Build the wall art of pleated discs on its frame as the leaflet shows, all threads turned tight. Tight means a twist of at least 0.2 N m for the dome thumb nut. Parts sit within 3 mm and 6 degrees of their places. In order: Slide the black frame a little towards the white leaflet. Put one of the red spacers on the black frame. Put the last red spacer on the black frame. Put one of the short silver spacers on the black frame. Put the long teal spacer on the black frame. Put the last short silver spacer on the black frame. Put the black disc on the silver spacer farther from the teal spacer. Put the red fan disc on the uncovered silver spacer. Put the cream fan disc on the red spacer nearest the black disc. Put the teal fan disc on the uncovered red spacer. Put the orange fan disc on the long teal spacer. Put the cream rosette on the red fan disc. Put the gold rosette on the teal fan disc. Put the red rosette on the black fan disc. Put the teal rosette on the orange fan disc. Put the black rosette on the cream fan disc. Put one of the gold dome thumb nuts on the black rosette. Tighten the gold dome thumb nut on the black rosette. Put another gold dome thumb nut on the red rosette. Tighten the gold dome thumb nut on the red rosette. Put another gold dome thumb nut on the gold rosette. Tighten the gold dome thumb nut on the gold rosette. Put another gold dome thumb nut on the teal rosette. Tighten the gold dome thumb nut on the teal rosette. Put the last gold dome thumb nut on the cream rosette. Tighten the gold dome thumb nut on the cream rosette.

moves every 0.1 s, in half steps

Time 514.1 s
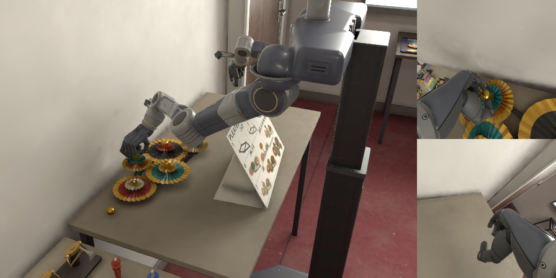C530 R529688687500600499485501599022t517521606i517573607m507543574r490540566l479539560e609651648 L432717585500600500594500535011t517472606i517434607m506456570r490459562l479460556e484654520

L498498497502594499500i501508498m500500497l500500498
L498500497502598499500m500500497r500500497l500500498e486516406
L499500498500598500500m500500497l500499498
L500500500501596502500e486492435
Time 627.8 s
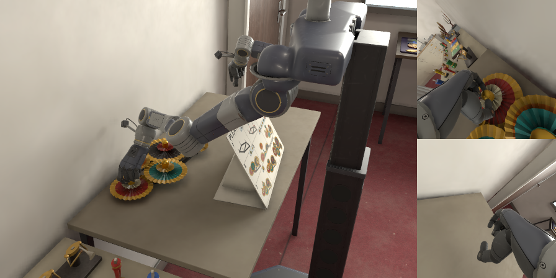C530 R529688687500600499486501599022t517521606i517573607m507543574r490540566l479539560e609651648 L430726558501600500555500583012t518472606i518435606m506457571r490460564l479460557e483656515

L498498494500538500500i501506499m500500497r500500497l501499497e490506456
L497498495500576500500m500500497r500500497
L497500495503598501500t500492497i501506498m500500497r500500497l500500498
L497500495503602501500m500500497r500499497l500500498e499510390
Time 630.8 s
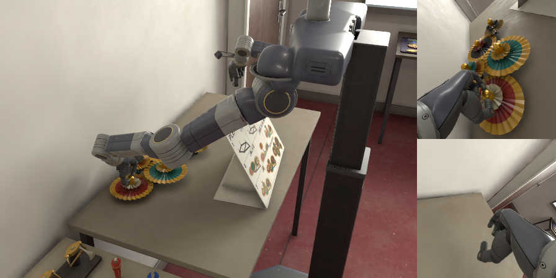C530 R529687687500600499485501599022t517521606i517573607m507543574r490540566l479539560e609651648 L429726559500600500474500403012t518472606i518434607m506456564r490458558l478459552e475648489

L503498498500498500500i500503499m500500501
L503498498500490500500t500499500i500501500m500500501
L502500496498460501500t500501500i500499500m500500499e506502455
L501500494498428501500t500503500i500498500m500500499
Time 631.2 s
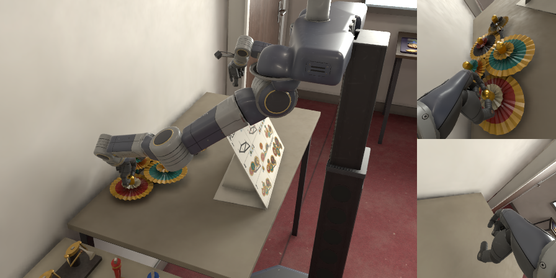C530 R528688687501600499486501599022t517521606i517573607m507543574r490540566l479539560e609651648 L429726558500600500481500402012t517472606i518434607m506456565r490458558l479459552e475648484

L502498496500424500500t500504501i500496500
L501496497502432499500t500504500e499478458
L501498497500440500500
L503500498500446500500m500501505r500501503l500501503e493478486
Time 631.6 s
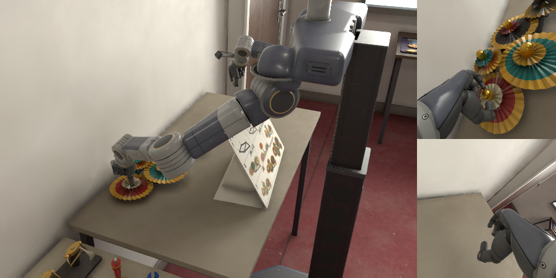C530 R529687687500600499486501599022t517521606i517573607m507543574r490540566l479539560e609651648 L429726558500600499539499408019t517477606i518430607m506456564r490458558l479459552e475644473

L504498499502448499500i499499500m500500506r500501505e508508490
L503498498502448499500t499500500m500500506e517530493
L501498497500444500500m500500505r500499503l501502503
L499498496498436501500m500501504r500500502
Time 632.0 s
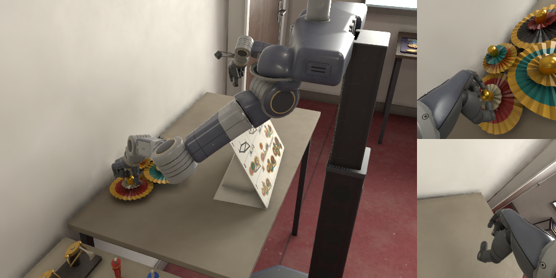C530 R529687687500600499486501599022t517521606i517573607m507543574r490540566l479539560e609651648 L430726558502600500572499430019t517477606i517429607m506456571r490459563l478461556e478648471

L501498497498426501500r500500502l501501503
L501500497498410501500r500500502
L501500497498396501500m500500501r500500502e514542572
L502500496498392501500r500501501l500499501
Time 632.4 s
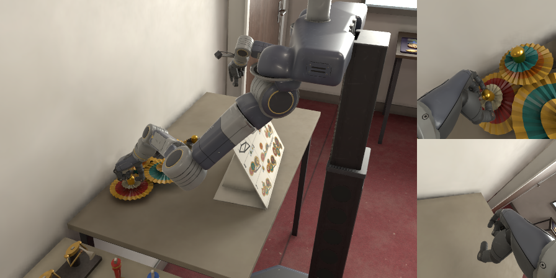C530 R529687687500600499486501599022t517521606i517573607m507543574r490540566l479539560e609651648 L430726558502600500599499489019t517477606i517429607m506457574r490459565l479462559e483659481

L503500498498392501500r500501501e497506605
L505500497498392501500
L503498498498394501500
L504500499497404499500
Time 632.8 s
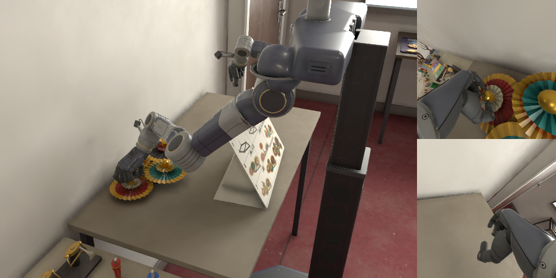C530 R529688687500600499485501599022t517521606i517573607m507543574r490540566l479539560e609651648 L430726557500600501576499565019t517477606i517429607m506457574r490460566l479461559e483659504

L506500501497412499500
L507498500499440498500
L506498498500476500500
hold
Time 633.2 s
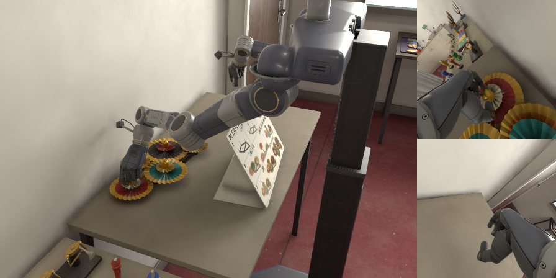C530 R529688687500600499485501599022t517521606i517573607m507543574r490540566l479539560e609651648 L431726558500600500541500591019t517477606i517429607m506457574r490460566l479461559e485654520

hold
hold
hold
hold
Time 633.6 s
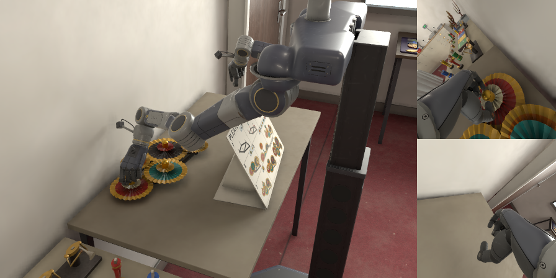C530 R529687687500600499486501599022t517521606i517573607m507543574r490540566l479539560e609651648 L431726558500600500541500591019t517477606i517429607m506457574r490460566l479461559e485654520

L499498498
hold
hold
L502500496500502500500t500498500i500501500
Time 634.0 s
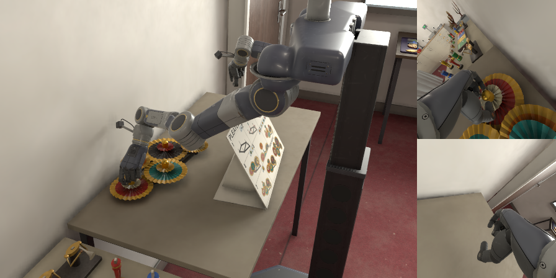C530 R529687687500600499486501599022t517521606i517573607m507543574r490540566l479539560e609651648 L430726558500600500541500591019t517477606i517429607m506457574r490460566l479461559e485654520

L502500496500504500500t501495500i501505500
L501498497502506499500
L501498497502506499500i501505500
L501498497500506500500t500503500i500505500e494496494
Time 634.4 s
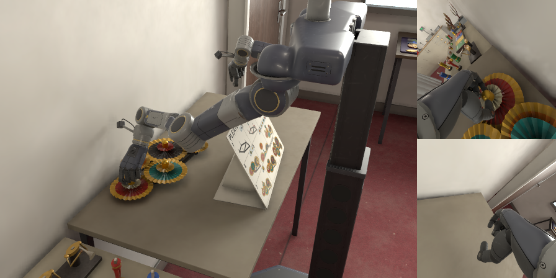C530 R529688687500600499485501599022t517521606i517573607m507543574r490540566l479539560e609651648 L430726558501600500545499589013t517473607i518434607m506457574r490460566l479461559e484655519

L501498497500512500500i500502501
L498498497500542500500t500495498i501505498m500500499r500500499l500500499
L499500496501574502500t501487495i502511493m500500497r500500497l500500497
L502500496503592501500t502482493i503516491l501500497e497528394
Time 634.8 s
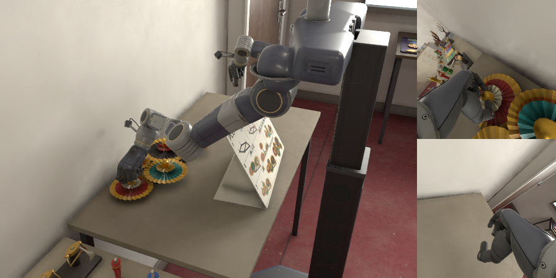C530 R529688687500600499485501599022t517521606i517573607m507543574r490540566l479539560e609651648 L430726558500600500570500571012t517473606i518436607m507457573r490460565l478461558e483658508

L499500496502602499500m500500497r500500497
L499500496500606500500t501481492i504518491m500500497r500500497l501499498e504508394
L499500496501606502500m500500497l501499498
L498502497500606500500i504518490m500500497r500500497l500500498e498482410
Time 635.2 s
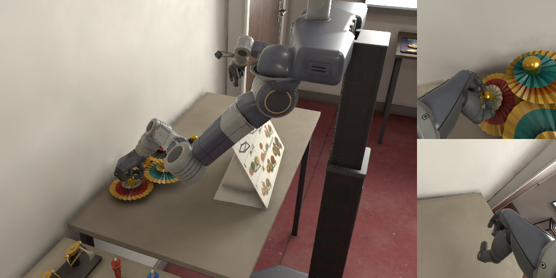C530 R529687687500600499485501599022t517521606i517573607m507543574r490540566l479539560e609651648 L430726558501600500599499511011t518472607i517436608m507457570r490460562l479460555e484661484

L499502498500604500500m500500497l500500498
L501502497502594499500m500500497r500499497l500500498e479454447
L501502497502578499500
L501502497500568500500m500500497r500499498l500499498
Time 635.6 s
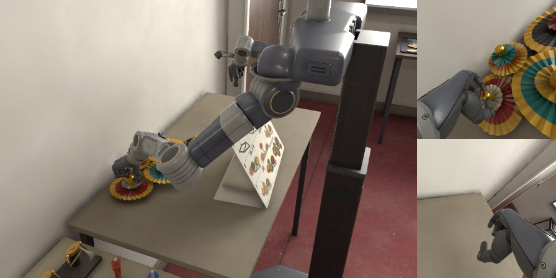C530 R528687687501600499485501599022t517521606i517573607m507543574r490540566l479539560e609651648 L429726558501600500577499436011t518472607i517436608m507457566r490459558l479460553e480651472

L501502497501560502500
L501502497501554502500t500482491m500499498r500499498
L498502497500552500500
L498502497500554500500
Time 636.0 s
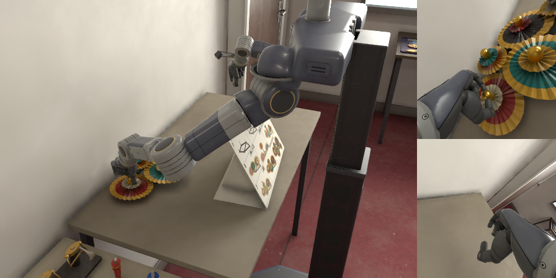C530 R529687687500600499486501599022t517521606i517573607m507543574r490540566l479539560e609651648 L429726558500600499543499410011t518472607i518436608m507456563r490458556l478459551e477647472

L499502498502560499500m500499500r499498499l500499500
L499502498502564499500
L499502498502544499500
L501502497502518499500
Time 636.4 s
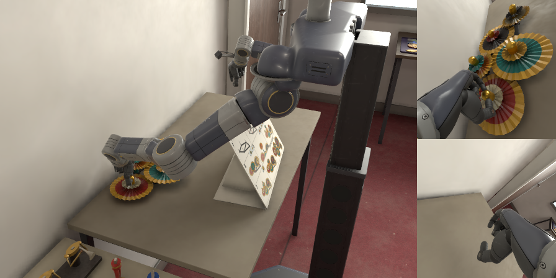C530 R529687687500600499485501599022t517521606i517573607m507543574r490540566l479539560e609651648 L429726558500600500504500400012t519472607i517436608m507455563r490457556l478458551e477650479

hold
hold
hold
L501502497500532500500e486490540
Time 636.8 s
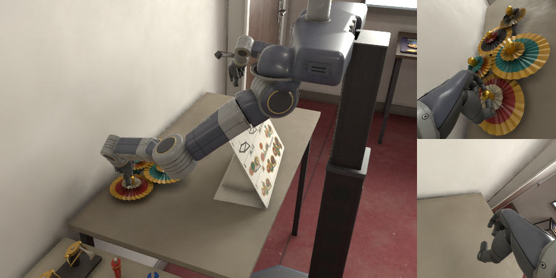C530 R529687687500600499485501599022t517521606i517573607m507543574r490540566l479539560e609651648 L429726558500600500502500400012t519472607i517435608m507455563r489457556l478458551e477650480

L502502499500560500500
L502502499500546500500
hold
hold
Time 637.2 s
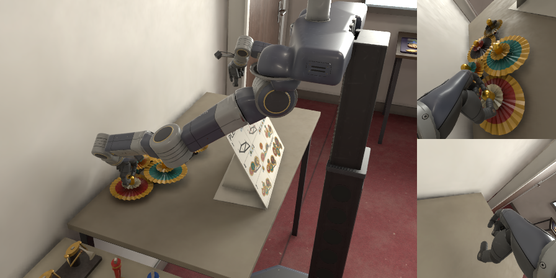C530 R529688687500600499485501599022t517521606i517573607m507543574r490540566l479539560e609651648 L429726559500600500473500404012t521472607i517435608m507455563r489457556l478458551e475648489

hold
Lt496482491i504519489
hold
hold
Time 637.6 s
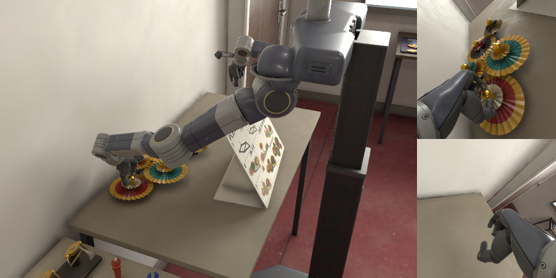C530 R529687687500600499485501599022t517521606i517573607m507543574r490540566l479539560e609651648 L429726559500600500473500404012t520472607i517435608m507455563r489457556l478458551e475648489

L502498499500500500500
hold
hold
hold
L501500497502500499500t497489495i502512494
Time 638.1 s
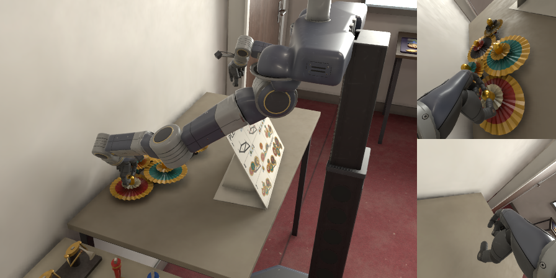C530 R529687687500600499485501599022t517521606i517573607m507543574r490540566l479539560e609651648 L429726559500600500474500404012t520472607i517436608m507455563r489457556l478458551e475648489

L502502496502498499500t499498499i500502499
Lt500501500i500499500
L501502497499492498500t500503501i500498500
L501502497499464498500t500505501i500497500
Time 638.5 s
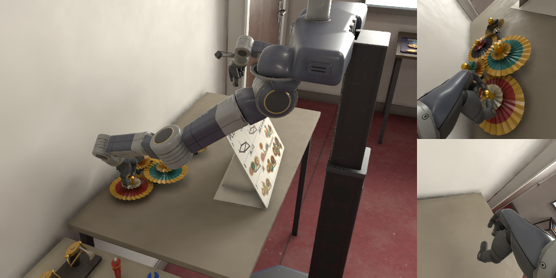C530 R529687687500600499485501599022t517521606i517573607m507543574r490540566l479539560e609651648 L429726559501600500477500403014t520473607i517434608m507455563r489457556l478458551e475648488

L501500494498436501500t499506501i499495499m500500502r500501501l500501501
L501498494501428502500t498503499m500501505l500500503e513498432
L503498498503436501500t497500499m500502507r500502506l500501504
L504498499502462499500m500501507r500501504l501503504
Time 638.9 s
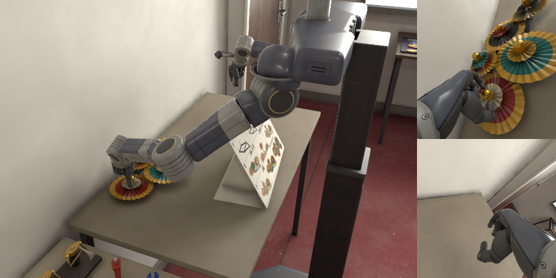C530 R529687687500600499485501599022t517521606i517573607m507543574r490540566l479539560e609651648 L429726558500600500525500403020t518478607i517429607m507456568r490458558l478459554e477648475

Lm500500506r500502507l501502505
L500498500500498500500
Lr500501504
Ll501500502
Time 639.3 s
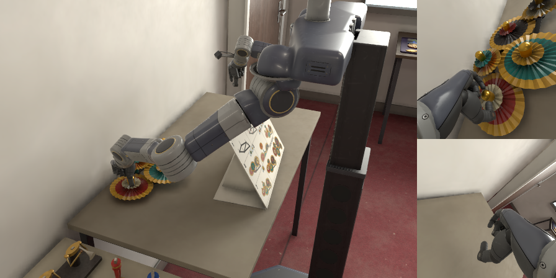C530 R528688687501600499485501599022t517521606i517573607m507543574r490540566l479539560e609651648 L429726558501600500531500405019t517477606i517429607m507456574r490460565l478461558e477648474

Lm500500501
hold
Lt500495500i500505500
L502498499500502500500
